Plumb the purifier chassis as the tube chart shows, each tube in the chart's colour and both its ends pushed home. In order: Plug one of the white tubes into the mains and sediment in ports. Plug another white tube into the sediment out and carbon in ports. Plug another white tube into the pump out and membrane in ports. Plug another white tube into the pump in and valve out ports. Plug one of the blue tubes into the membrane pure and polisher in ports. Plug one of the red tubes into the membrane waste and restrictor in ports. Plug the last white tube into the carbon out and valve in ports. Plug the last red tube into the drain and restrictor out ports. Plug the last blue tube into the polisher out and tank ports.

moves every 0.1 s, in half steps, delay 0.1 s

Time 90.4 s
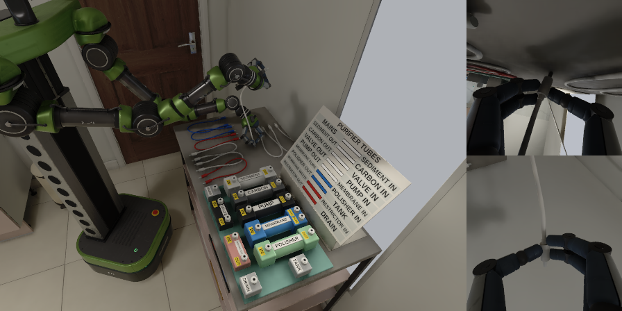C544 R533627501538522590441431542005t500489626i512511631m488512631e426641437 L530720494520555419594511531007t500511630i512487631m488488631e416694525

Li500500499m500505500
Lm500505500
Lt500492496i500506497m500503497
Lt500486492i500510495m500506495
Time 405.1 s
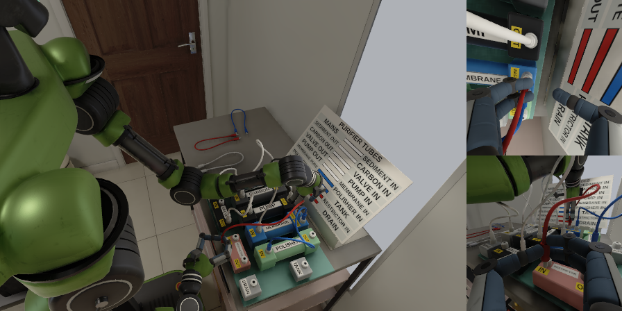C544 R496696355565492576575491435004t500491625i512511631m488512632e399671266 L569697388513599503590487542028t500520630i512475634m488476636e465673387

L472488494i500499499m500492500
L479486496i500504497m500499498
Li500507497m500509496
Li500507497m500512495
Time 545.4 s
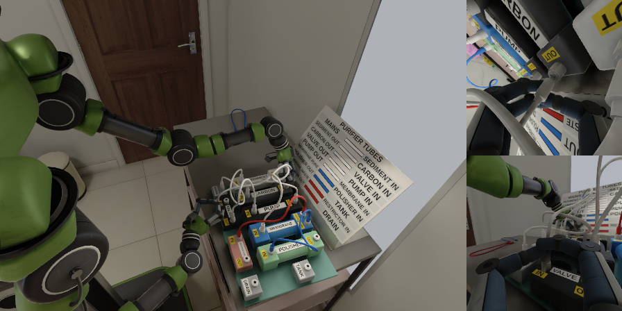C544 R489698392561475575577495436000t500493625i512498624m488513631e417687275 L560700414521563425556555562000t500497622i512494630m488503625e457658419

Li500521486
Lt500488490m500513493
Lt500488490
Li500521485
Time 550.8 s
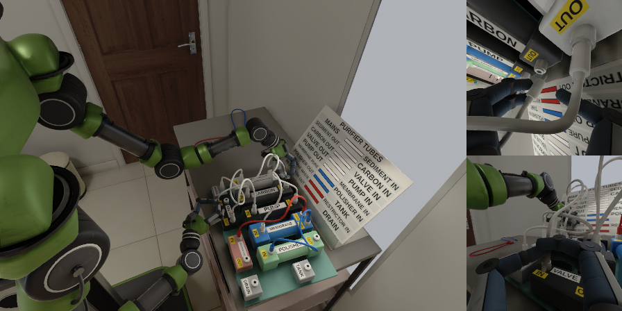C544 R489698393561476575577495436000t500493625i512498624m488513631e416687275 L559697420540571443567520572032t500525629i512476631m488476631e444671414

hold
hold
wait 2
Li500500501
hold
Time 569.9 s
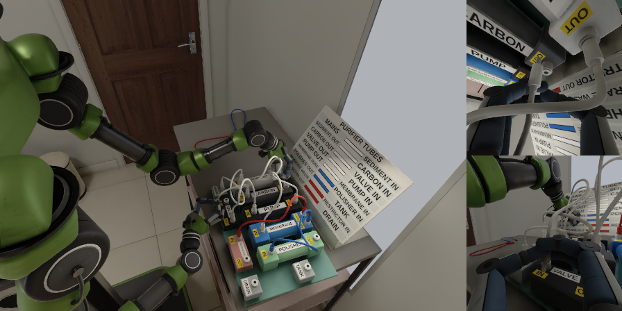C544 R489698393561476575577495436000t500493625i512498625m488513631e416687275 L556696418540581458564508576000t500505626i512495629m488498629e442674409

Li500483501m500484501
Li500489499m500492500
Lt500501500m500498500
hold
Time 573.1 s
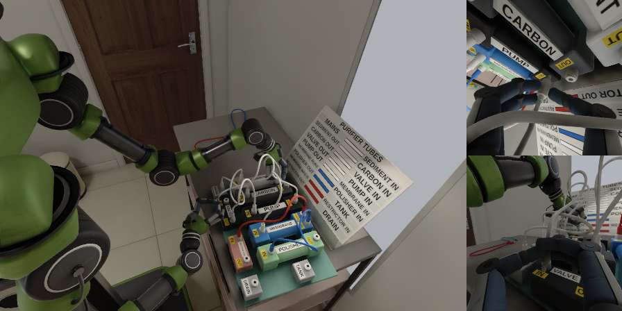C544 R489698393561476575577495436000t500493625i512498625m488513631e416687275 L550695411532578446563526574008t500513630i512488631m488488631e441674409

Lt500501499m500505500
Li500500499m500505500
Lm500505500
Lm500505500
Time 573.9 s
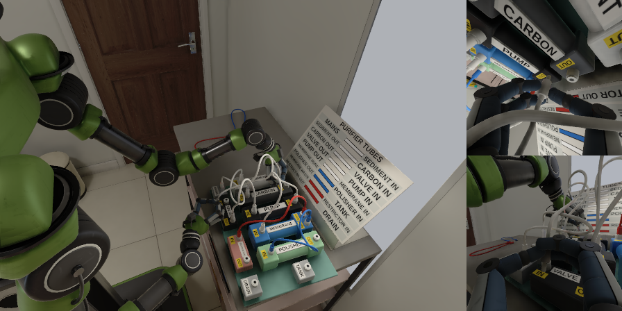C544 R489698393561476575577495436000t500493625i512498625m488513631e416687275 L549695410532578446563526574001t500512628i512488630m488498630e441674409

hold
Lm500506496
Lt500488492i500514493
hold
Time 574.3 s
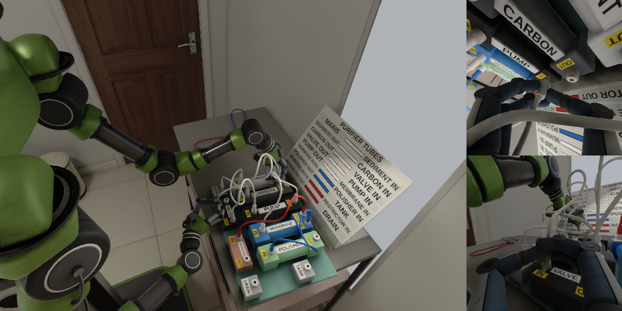C544 R489698393561476575577495436000t500493625i512498625m488513631e416687275 L549695410532578446563526574000t500509627i512487631m488502627e441674409

hold
hold
hold
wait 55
L506498505502500506500
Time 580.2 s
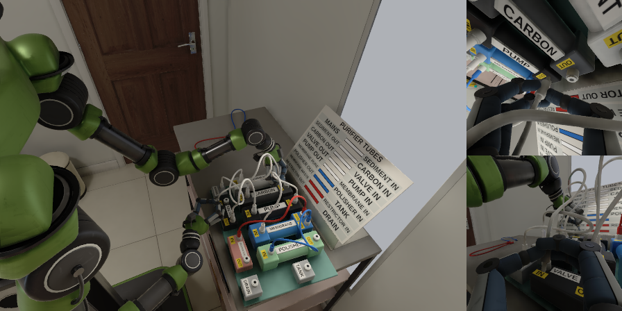C544 R489698393561476575577495436000t500493625i512498625m488513631e416687275 L549695410532578446563526574000t500509627i512487631m488502627e441674409

L517496513506500511500t500482486i500519489m500510493
L525496517509500518500t500480483i500521487m500512491
L529496519511498522500t500480483i500522486
L530500517511498524500m500511492
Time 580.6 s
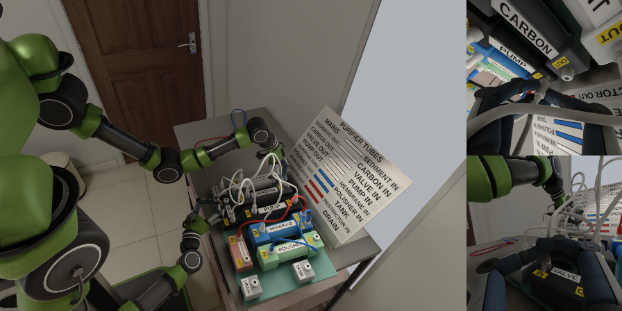C544 R489698393561476575577495436000t500493625i512498625m488513631e416687275 L553695413526582448560528575000t500508626i512486631m488505626e447670410

L530504517512500526500i500523485
L526504515511500522500
L521504515509500518500
L513502510
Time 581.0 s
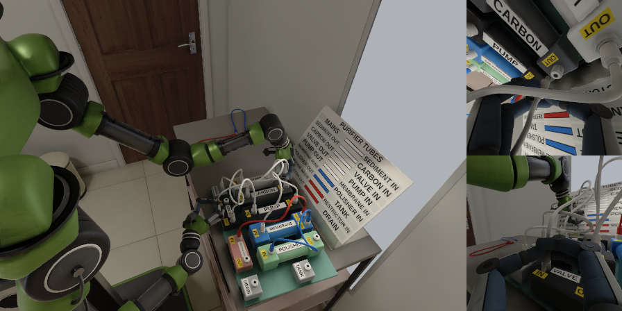C544 R489698393561476575577495436000t500493625i512498625m488513631e417687275 L557696415516587453557531576000t500508626i512486631m488505626e454663411

L508500507
hold
hold
hold
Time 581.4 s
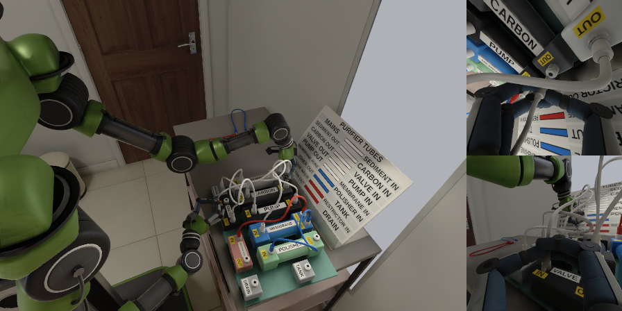C544 R489698393561476575577495436000t500493625i512498625m488513631e416687275 L558696416513588454556532577000t500508626i512486631m488505626e458659411

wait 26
L498502501
L500506500
L501512502
L500516500
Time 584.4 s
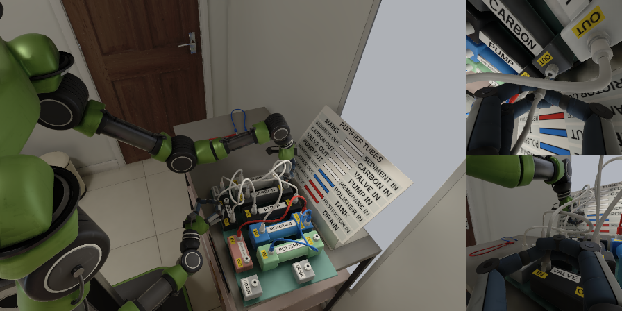C544 R489698393561476575577495436000t500493625i512498625m488513631e416687275 L558697416513588454556532577000t500508626i512486631m488505626e458659411

L500520500
L497520500
L497520500
L497520500
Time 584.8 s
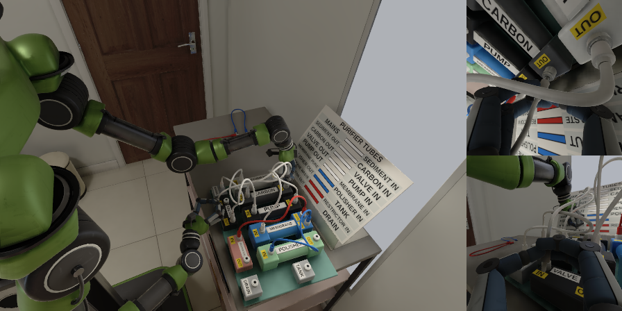C544 R489698393561476575577495436000t500493625i512498625m488513631e416687275 L559699416513588454556532577000t500508626i512486631m488505626e458659411

L497516500
L497512500
hold
hold
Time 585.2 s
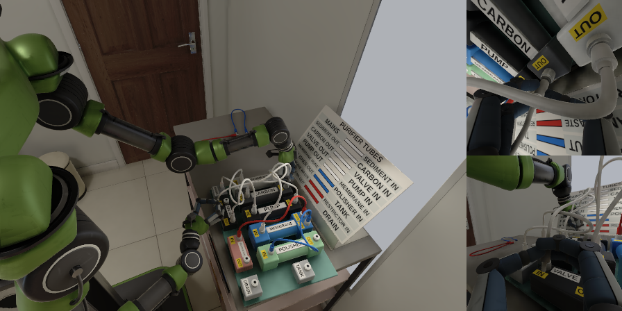C544 R489698393561476575577495436000t500493625i512498625m488513631e417687275 L559701417513588454556532577000t500507625i512486631m488505625e458659411

L497508500
L497510500
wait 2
L497506500t500482486i500524486
L497500500t500487490i500519489m500503496
Lt500500499i500507495m500489502
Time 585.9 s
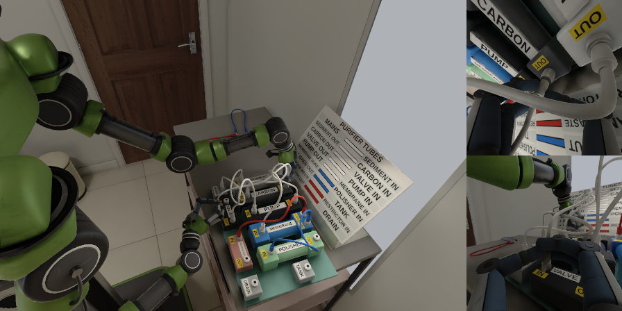C544 R489698393561476575577495436000t500493625i512498625m488513631e417687275 L559701417513588454556532577000t500507625i512486631m488505625e458659411

L497498500503500500500t500511504i500497499m500482504
L497496500506500501500t500513505i500495500m500480505
L497492500513500500500t500513504i500494501m500479504
L496484501524500502500t500506501m500484502
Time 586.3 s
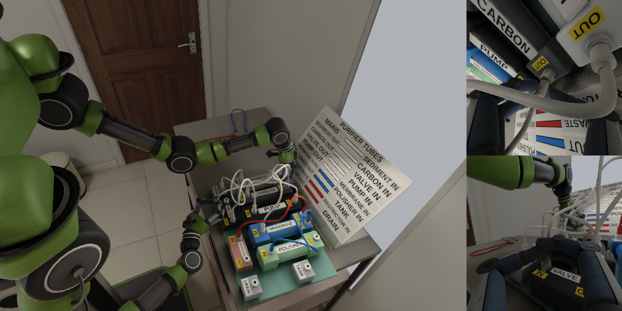C544 R489698393561476575577495436000t500493625i512498625m488513631e416687275 L559701417513589456555530578019t500519630i512482631m488484630e458659411

L493476500537498503500t500501500i500499500m500495501
L491470502551498505500m500502500
L490470500562496506500i500501500
L493474498568496507500m500504499
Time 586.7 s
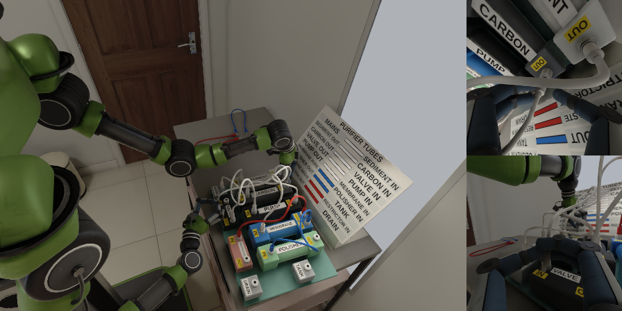C544 R489698393561476575577495436000t500493625i512498625m488513631e416687275 L558698418511596474554516582024t500521629i512480631m488479631e458660407

L495480496568496507500
L501486502552498506500
L506490508535500504500
L509492516
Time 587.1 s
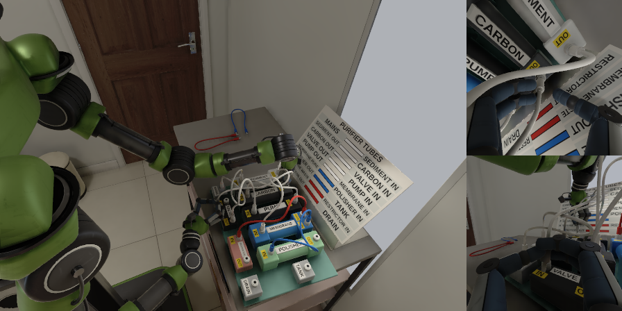C544 R489698393561476575577495436000t500493625i512498625m488513631e416687275 L558695419508599508553489584022t500520629i512481631m488482630e459659398

L511494522508500501500
L511496524
L511498524
L507502517m500501500
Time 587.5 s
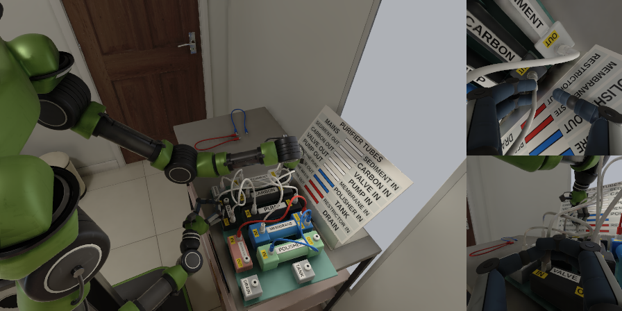C544 R489698393561476575577495436000t500493625i512498625m488513631e416687275 L560695422507599512553486584023t500520629i512481631m488480631e461657398

L503506508
L500508503
L496512501
L496520501
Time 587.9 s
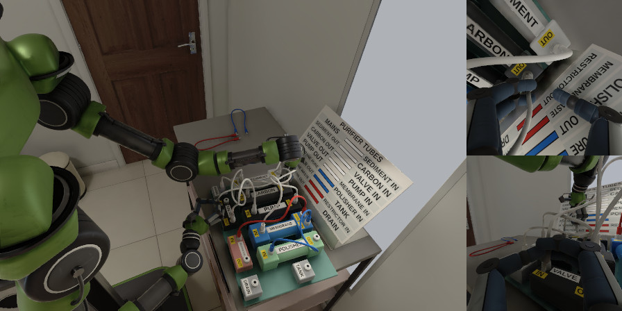C544 R489698393561476575577495436000t500493625i512498625m488513631e416687275 L560695423507599512553486584022t500520629i512481631m488482630e462656399

Rt500519485m500476486 L494532502
L494538502
L493544500m500498502
L494550502m500496504
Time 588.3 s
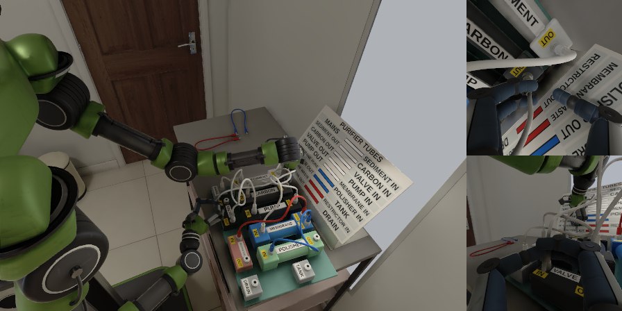C544 R489698392561475575577495436000t500493625i512498625m488513632e417687275 L560697423508599512553486584018t500520629i512484628m488486627e461656399

L492556503i500496504m500494506
Li500494505m500492507
Li500493507m500490509
Li500492508m500488510
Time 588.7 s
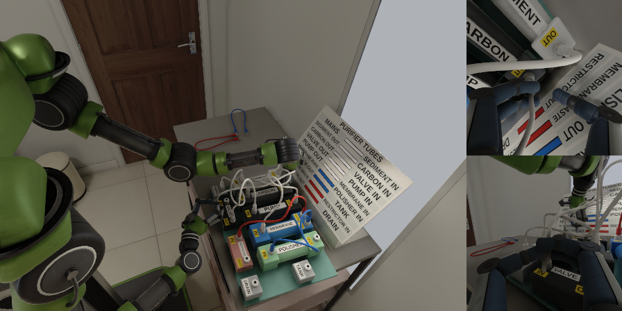C544 R488698392561475575577495436000t500493625i512498625m488513632e417687275 L560698422509599511553486584017t500520629i512486626m488488625e461656399

Li500490509m500487511
Li500489510m500485512
Li500488510m500484513
R505502504 Li500487510m500482513
L494552505i500487510m500481513
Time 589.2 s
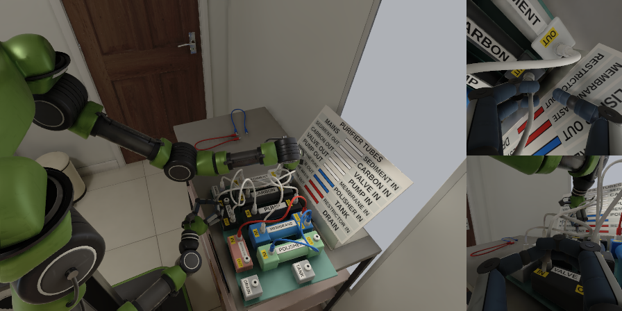C544 R488698392561475575577495436000t500493625i512498625m488513632e417687275 L560698422509599510553487584018t500520629i512485627m488486626e462656399

L494548505i500487509m500481512
L492550503
L492554503m500482510
hold
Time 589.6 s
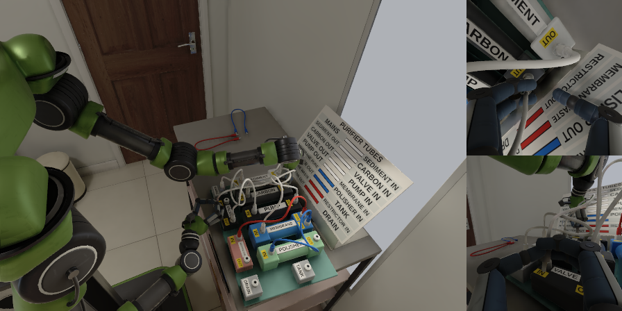C544 R488698392561475575577495436000t500493625i512498625m488513632e417687275 L560698423508599510553487584022t500520629i512481631m488482630e461656400

hold
Lm500482510
Lm500481510
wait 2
L494538502504500502500
L496522501m500480510
L497510500501500502500
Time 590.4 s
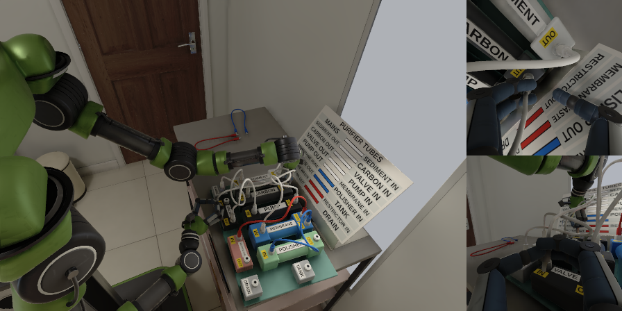C544 R488698392561475575577495436000t500493625i512498625m488513632e417687275 L560698423508599510553487584022t500520629i512480632m488482631e462656400

L496502498m500481508
L492496493i500493504
L489492488i500495502m500485505
L486486481i500497500m500487503
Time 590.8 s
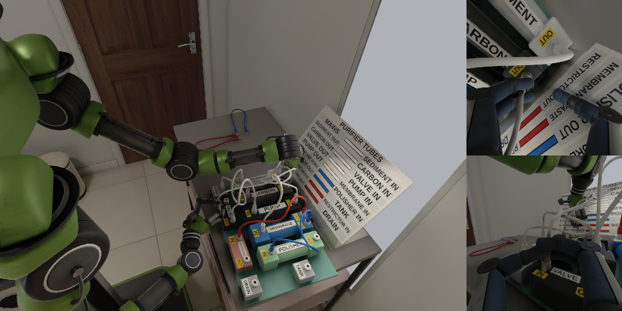C544 R489698393561476575577495436000t500493625i512498625m488513632e417687275 L561697423508599509553488584027t500520629i512476635m488476635e461657400

L483484477502500499500i500498499m500490502
L482484479i500499498m500493501
L483482483i500503497m500500499
Li500505497m500504497
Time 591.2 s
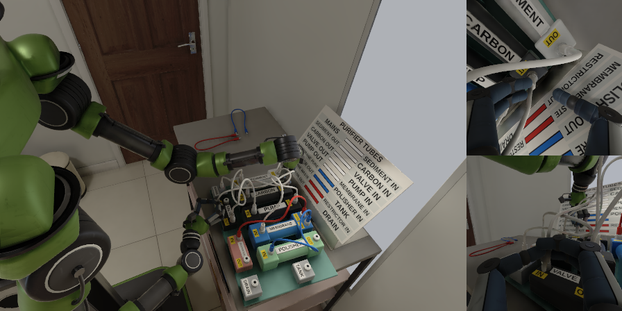C544 R489698393561476575577495436000t500493625i512498625m488513632e416687275 L559695420508599510553487584032t500520629i512475634m488467637e459659398

Li500505497m500507496
Lm500508496
Lm500508497
Lm500507497
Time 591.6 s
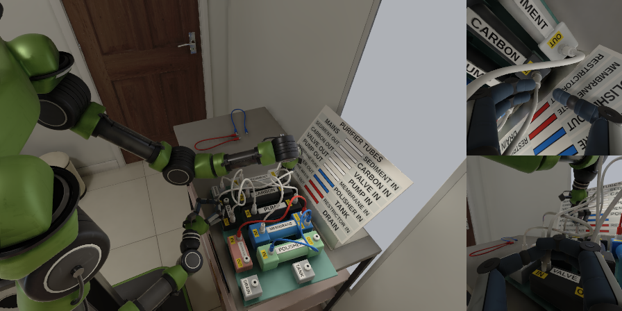C544 R489698393561476575577495436000t500493625i512498625m488513632e416687275 L558694419508599510553487584026t500520629i512480631m488474633e459659398

L497498500m500506498
Lm500504498
L493496500
L490496503
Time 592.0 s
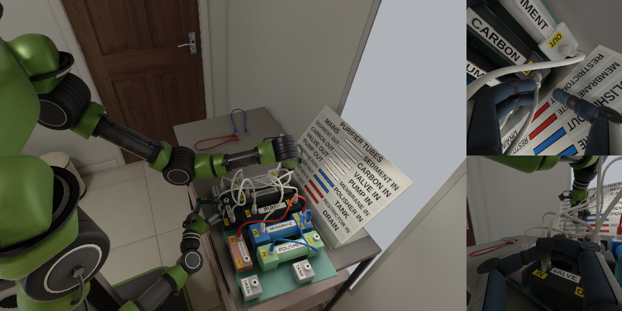C544 R489698393561476575577495436000t500493625i512498625m488513632e416687275 L558694419508599510553487584022t500520629i512480631m488481630e459659398

L485494504
L485494506
L483492507
L484494509
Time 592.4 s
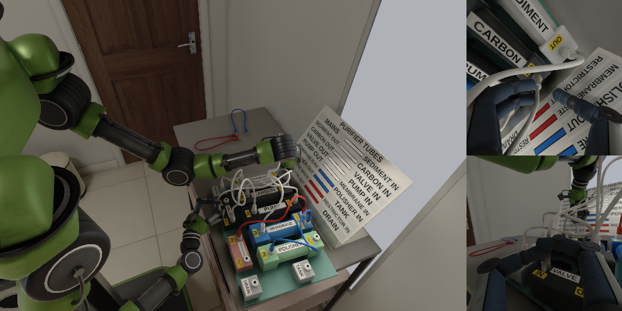C544 R489698393561476575577495436000t500493625i512498625m488513632e416687275 L556693420508599510553487584022t500520629i512480631m488482630e458661398

L484492509
L484494509m500501500
L486492511
L487492510m500500501
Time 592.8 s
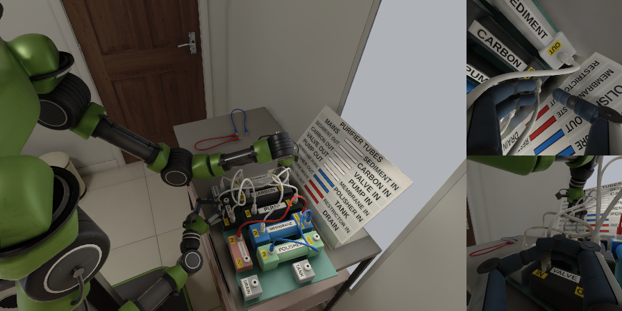C544 R489698393561476575577495436000t500493625i512498625m488513632e416687275 L554692421508599510553487584022t500520629i512480631m488482630e456662399

L487492510
L490490510m500499500
L493488510
L496486511
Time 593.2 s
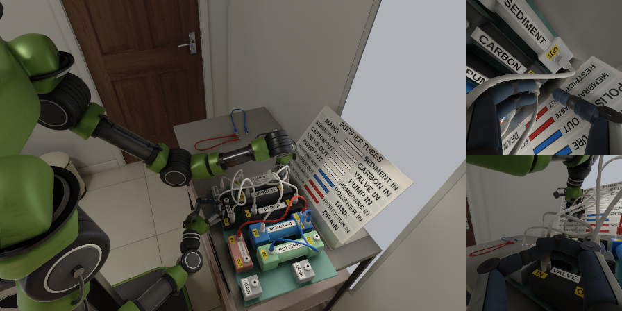C544 R489698393561476575577495436000t500493625i512498625m488513632e416687275 L552691423508599510553487584022t500520629i512480631m488482631e456663399

L497486510
L497486510
L497486510
L497484510
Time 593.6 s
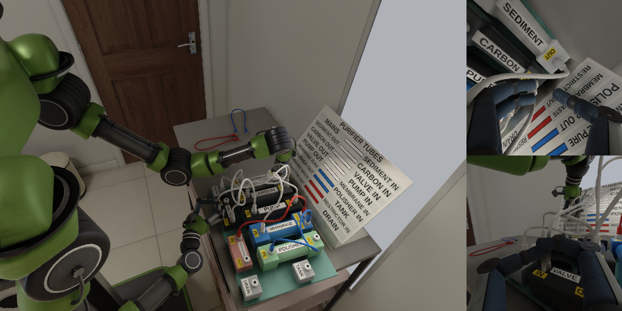C544 R489698393561476575577495436000t500493625i512498625m488513632e416687275 L552689424508599510553487584022t500520629i512480631m488481630e456662400

L499484508
L499484506
L499484506
L499484506
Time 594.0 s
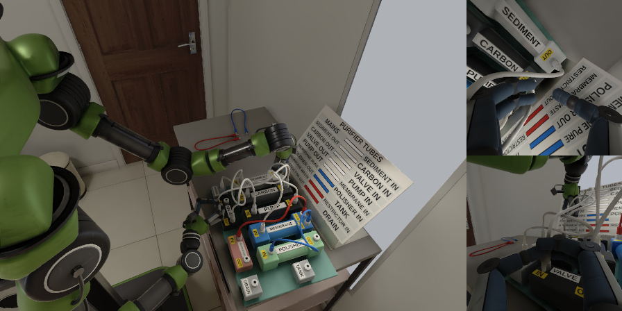C544 R489698393561476575577495436000t500493625i512498625m488513632e416687275 L552687426508599510553487584022t500520629i512480631m488481630e457662401

L500484507
L499484506
L499484506i500501500
L501484504
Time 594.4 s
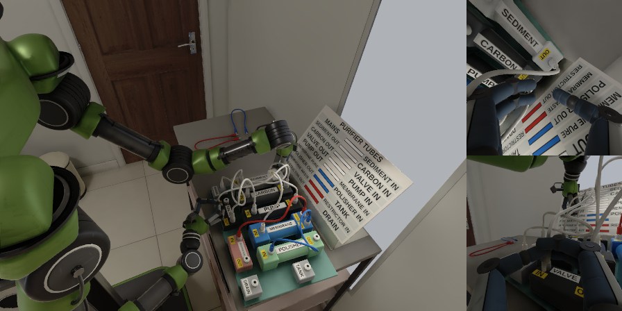C544 R489698393561476575577495436000t500493625i512498625m488513632e416687275 L553685426508599510553487584022t500520629i512481631m488481630e458661401

L501482504
L501482504
L500482503
L500482503
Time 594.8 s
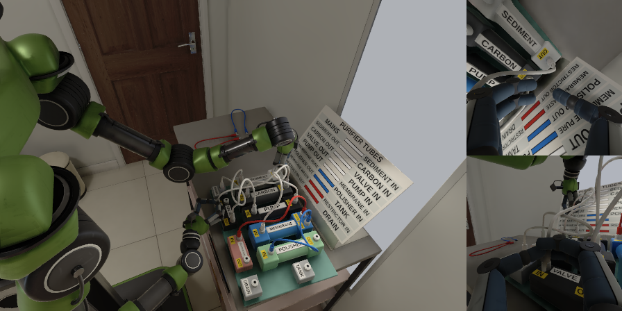C544 R489698393561476575577495436000t500493625i512498625m488513632e416687275 L553682427508599510553487584022t500520629i512481630m488481630e459660401

L500484503
L500484503
L500484503
L500482503
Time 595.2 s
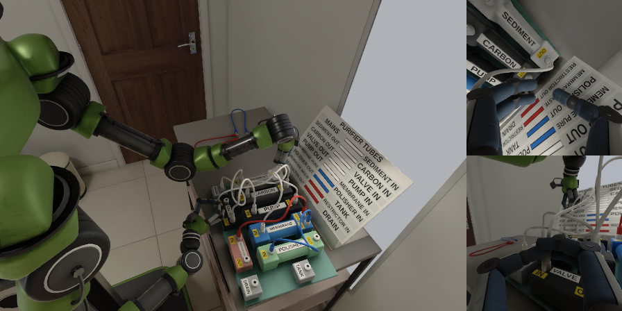C544 R489698393561476575577495436000t500493625i512498625m488513632e416687275 L554680428508599510553487584022t500520629i512481630m488481630e459659402

L498482504
L497482502
L498482501
L498482501
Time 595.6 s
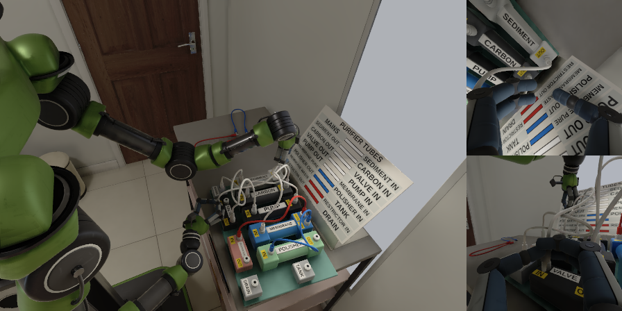C544 R489698393561476575577495436000t500493625i512498625m488513632e416687275 L554678428508599510553487584022t500520629i512481630m488481630e460658402

L498482501
L498482501
L498484501
L498486501
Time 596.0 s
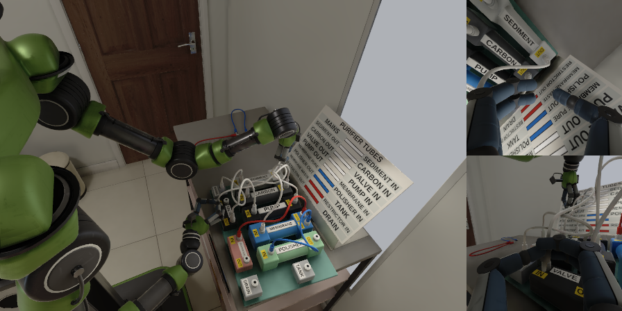C544 R489698393561476575577495436000t500493625i512498625m488513632e416687275 L554675428508599510553487584022t500520629i512481630m488481630e461657402

hold
hold
L497498500
hold
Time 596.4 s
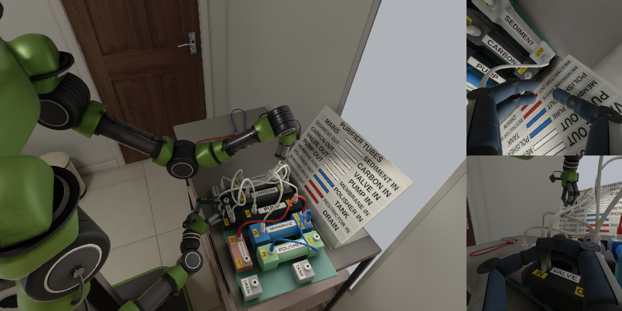C544 R489698393561476575577495436000t500493625i512498625m488513632e416687275 L554674428508599510553487584022t500520629i512481630m488481630e461656402

hold
hold
hold
L496500501
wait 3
L494486515t500502500i500498500m500498500
L487474532
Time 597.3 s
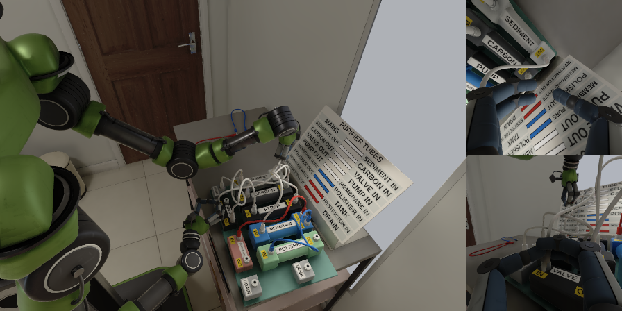C544 R489698393561476575577495436000t500493625i512498625m488513632e416687275 L554674429508599510553487584023t500521629i512481630m488481630e461656402

L474456559493500498500i500498500
L459450575484498495500
L438466571462498489500
L418494553440498482500
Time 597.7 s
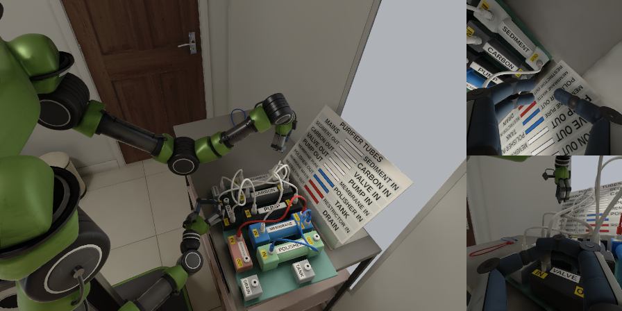C544 R489698393561476575577495436000t500493625i512498625m488513632e416687275 L549667438511599502552492585026t500522630i512479631m488479630e460657409

L403522530425500479500
L395538513416500477500
L392548498415500476500
L387554489413498477500
